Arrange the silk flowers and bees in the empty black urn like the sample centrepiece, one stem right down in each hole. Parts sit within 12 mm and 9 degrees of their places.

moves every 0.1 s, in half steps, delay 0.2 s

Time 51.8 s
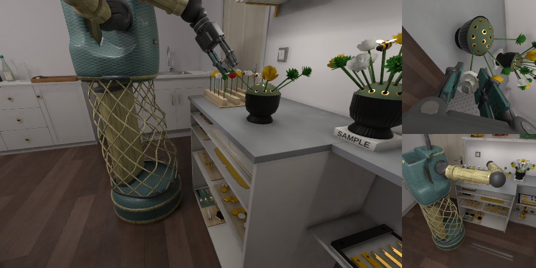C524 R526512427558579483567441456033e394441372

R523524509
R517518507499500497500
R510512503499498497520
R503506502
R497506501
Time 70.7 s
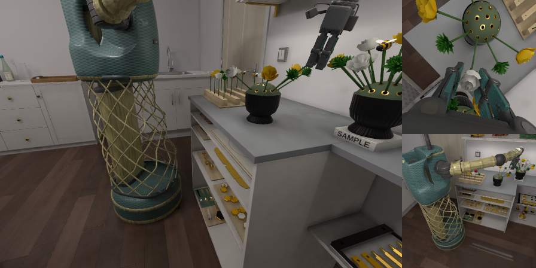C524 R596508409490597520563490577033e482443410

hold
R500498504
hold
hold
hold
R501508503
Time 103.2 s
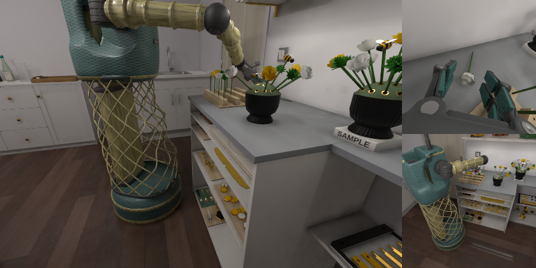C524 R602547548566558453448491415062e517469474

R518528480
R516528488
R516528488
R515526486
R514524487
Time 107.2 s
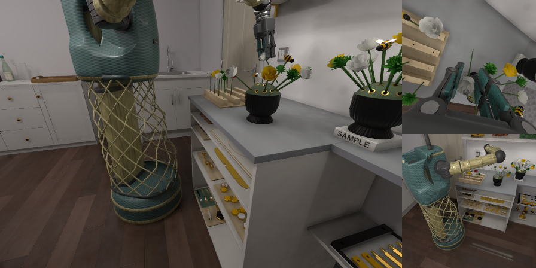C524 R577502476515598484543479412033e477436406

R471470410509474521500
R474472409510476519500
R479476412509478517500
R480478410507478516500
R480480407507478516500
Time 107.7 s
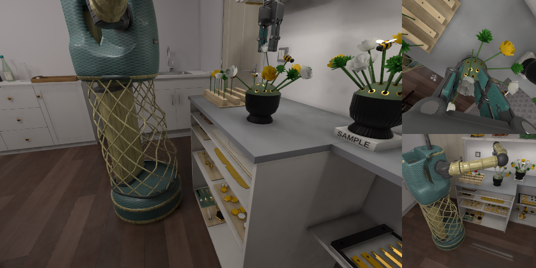C524 R569494451499600494565497424033e464436396

R481484408507478516500e475508483
R484488415505480515500e484510488
R487494430505484512500
R492494447502488508500
R494496474500494504500
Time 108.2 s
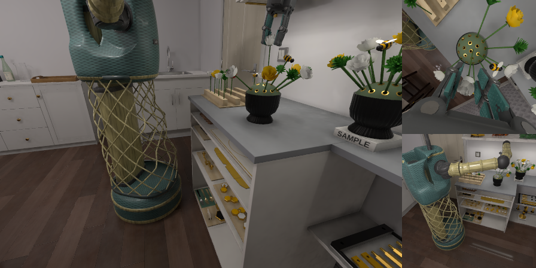C524 R564490426485599500578512439033e457437391

R499498495499498502500
hold
R501500503
hold
hold
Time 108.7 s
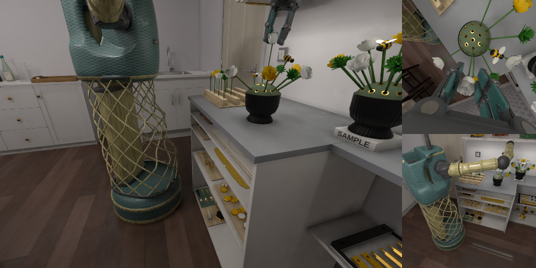C524 R563490421482598500581515443033e457437391

R498510503
R497522505
R498528503
R496526502
R497526505503500499500
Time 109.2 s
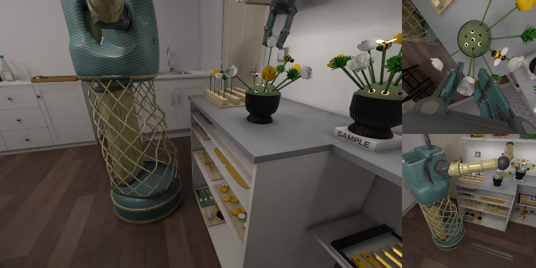C524 R562493421482598500581515443033e457438391

R500528507504500498500
R500532507506500497500
R500534507506500497500
R500526504505500499500
R501516503503500499520
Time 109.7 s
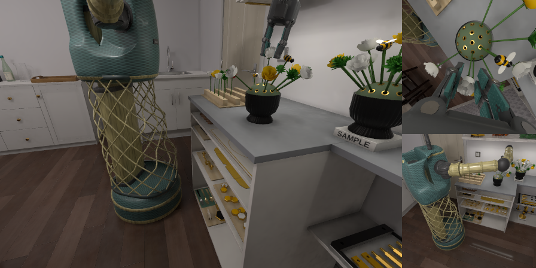C524 R562503423484599504581516443033e456442389

R500508500
R498504499
R497502498
R498500499
hold
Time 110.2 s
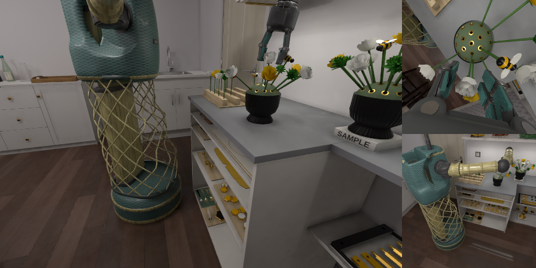C524 R562505422484599505581516444053e456443389

hold
hold
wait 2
R502474497
R503450495
R502446504498498499500e499486502
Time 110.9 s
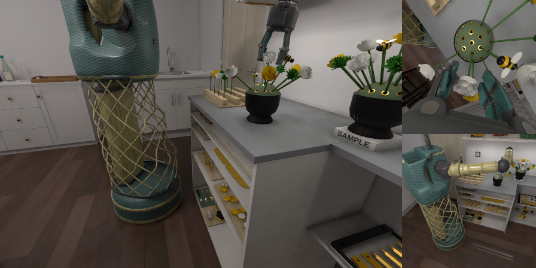C524 R562505422484599505581516444053e455443389

R499458518497494498500
R491476543493488496500
R483490569490482494500
R473506583487480495500
R465518593486478496509
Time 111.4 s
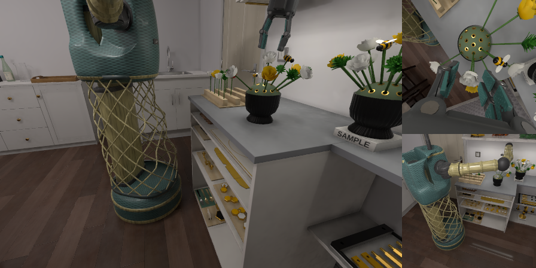C524 R562494426486599502584513447053e455439390

R462526594486478496500
R462528594486478496500e519504511
R460530593487478499500
R460530593487478499500
R461530595486478501500
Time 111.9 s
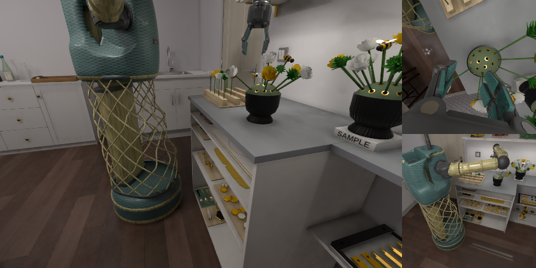C524 R552500453492598484594502466062e460438393

R462530594486480501500
R462530594486480501500e551502536
R461530591487480502500
R462532589486480504500
R466530587486482504500
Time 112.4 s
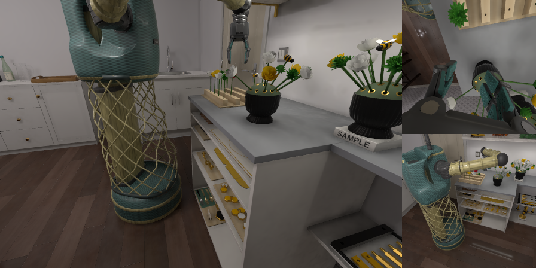C524 R541509478497595469599499486062e473437402

R471524574489484503500
R478518554492488502500e539488541
R487510527e522488526
hold
R500498500500500500500
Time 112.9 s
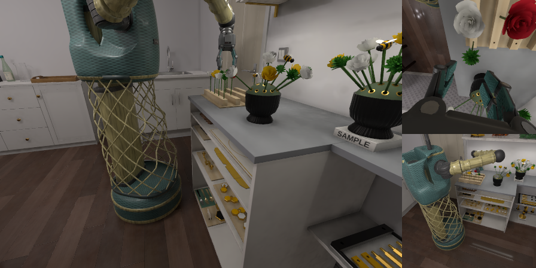C524 R534515497500591459600500500062e485435414

hold
R499502502
R499520497
R498538492
R498550492
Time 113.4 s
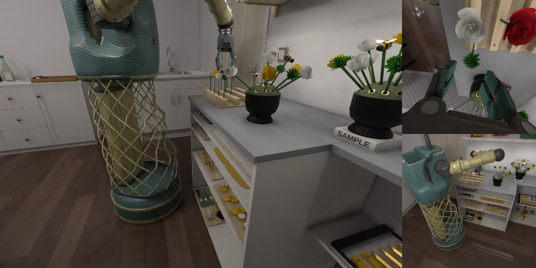C524 R533516498500591459600500501062e486435415

R499554497
R500548500e506530501
R500536500500500500468e502526497
R500522500
R500508500
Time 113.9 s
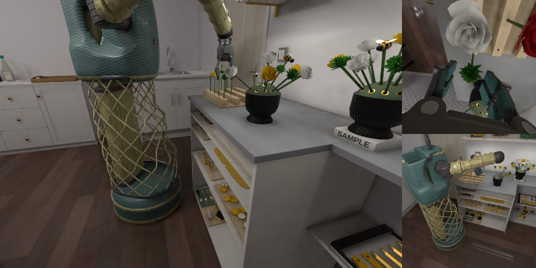C524 R533529496500591459600500501062e487442415

R499504502
hold
hold
hold
R500480500
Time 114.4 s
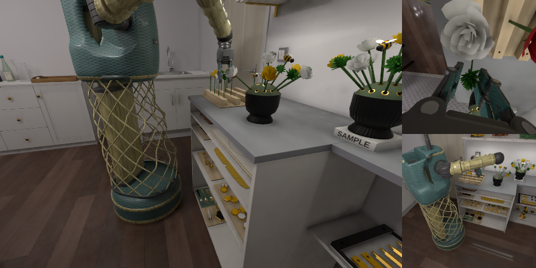C524 R533531496500591459600500501033e487442415

R500454500
R501436498501500498500
R500438493503502499500
R500450472507506495500e461482464
R500466447512510491500e437498438
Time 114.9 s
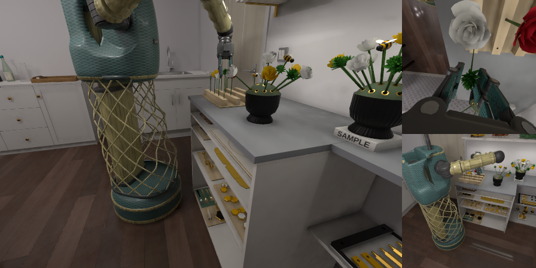C524 R533523496501591459600500501031e486437414

R499474421517514487500e413508422
R499474405522518485500
R501478399525520484500
R501480399525520484500
R501480399524520486500e378524432
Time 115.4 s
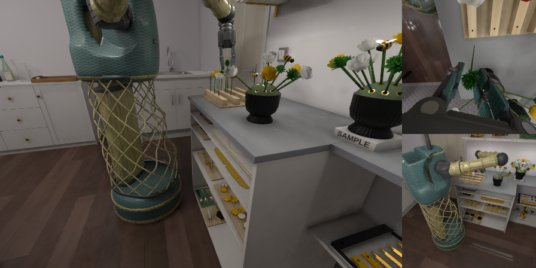C524 R533513480506596472599491489031e466436397

R501480399523520488500e380530440
R501480399525522489500
R501478399525522489500
R502480400527520490500
R504486401527520490500
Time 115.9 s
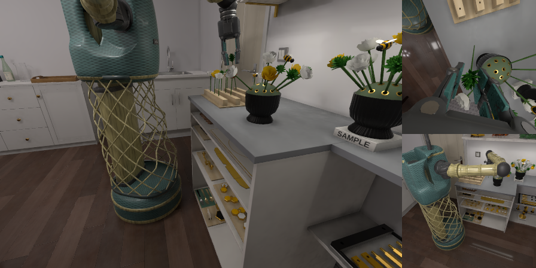C524 R534507448515599495592484465031e427443377

R505496404527520490500
R506504406525520489500
R504512412523518488500
R504516426522516490500
R502516444518512492500
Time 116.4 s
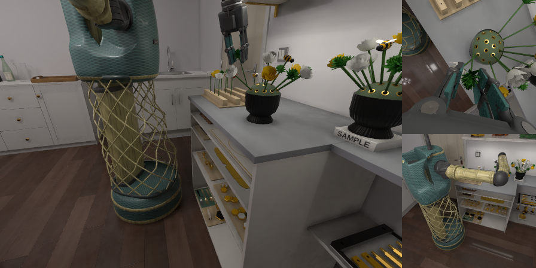C524 R534505423524596514583487446031e408448373

R502512460512508495500
R502506480505504496500
hold
hold
hold
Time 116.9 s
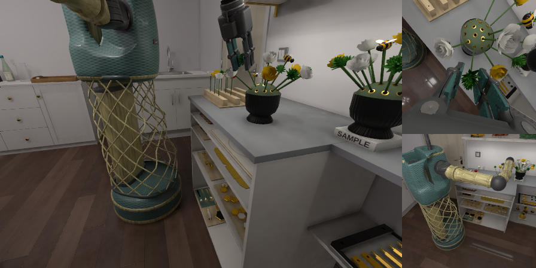C524 R535509409532591525577490437031e399451371

hold
hold
hold
R500498504
hold
hold
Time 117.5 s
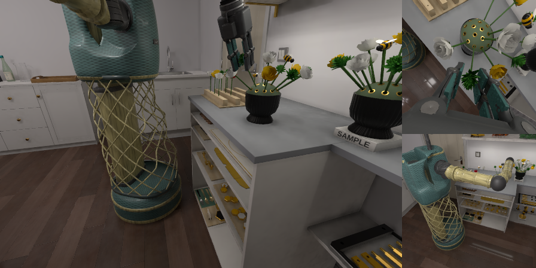C524 R535509409533591525577490437031e398451371

hold
R501506498
R502514497
R505518499
R509522505e513508501
R514522512e516514500
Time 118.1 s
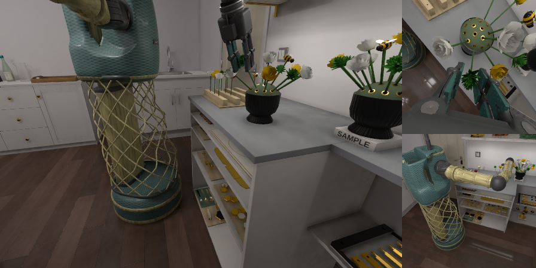C524 R535511409533591525577490437031e399452371

R516522516e518510501
R517522519503500499500e520500502
R517524519e518504501
R514518512501500498500e515504502
R508512509501500498522
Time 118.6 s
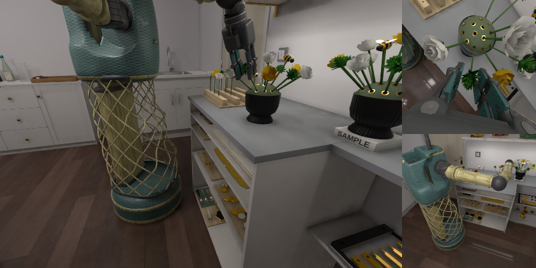C524 R539517412533591526577490437031e404454372

R502506504
R499508502
hold
R499500502
hold
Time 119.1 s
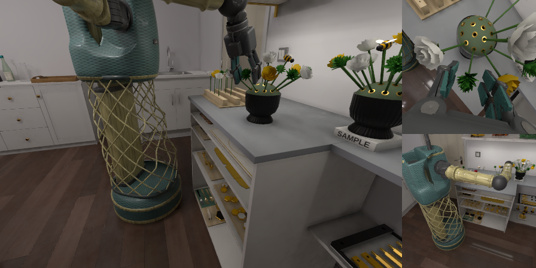C524 R541520413533590527577490437053e405454372

hold
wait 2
R489478491
R479456484
R476446489499498502500
R481448501498498503500
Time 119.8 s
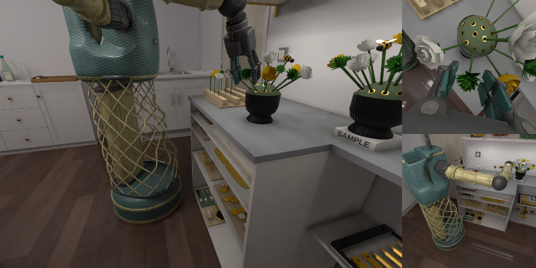C524 R539517412534590527577490437053e402453372

R498454527497498505500
R515462555496496507500
R527472578493494508500
R531484590493494508500e576484512
R535492596493494508500e582486515
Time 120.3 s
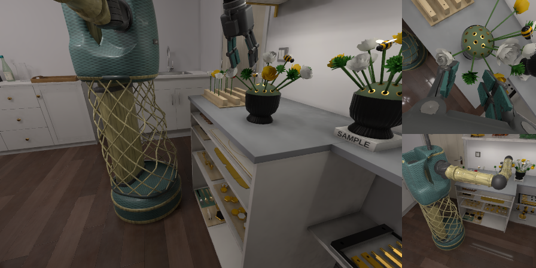C524 R538505418529592525579492439053e408449372

R535502599492494507500e590490520
R536508597492494507500
R537512600492494507500
R539512601492494507500
R540512599493494505500
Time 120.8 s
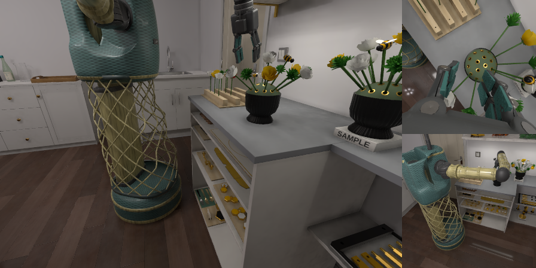C524 R548505444521596519583493444053e433445378

R540514599493494505500e595492543
R538514598493494505500e595496548
R540514599493494505500
R540514599493494505500
R540516599494494506500
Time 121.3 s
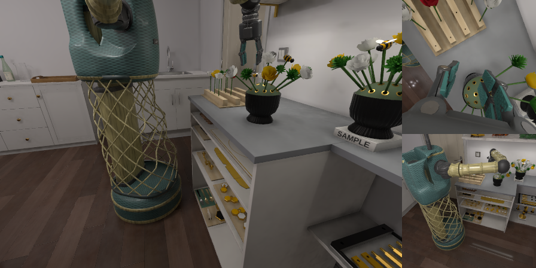C524 R559509472515598513586493450053e460442392

R541514597494494506500
R540514599492492507500e588500576
R539512601492492507500
R539512601494494506500
R538510598494494506500
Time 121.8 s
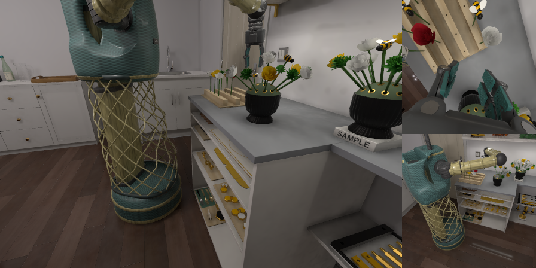C524 R570513499508599507590496456053e485440413

R538512598493494505500
R537512595493494505500e564508593
R532512581495494504500
R523508560498496503500
R513502530499498502500
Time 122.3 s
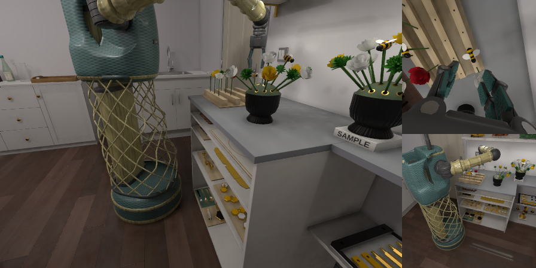C524 R580516523502600501592499461053e501441433

hold
hold
R500500500
R500500500
hold
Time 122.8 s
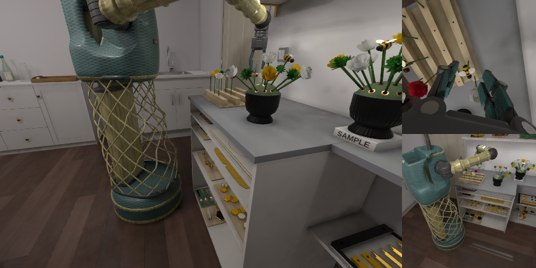C524 R583517531500600500593500462053e506442442

R498498499
R497500498
R498500499
hold
hold
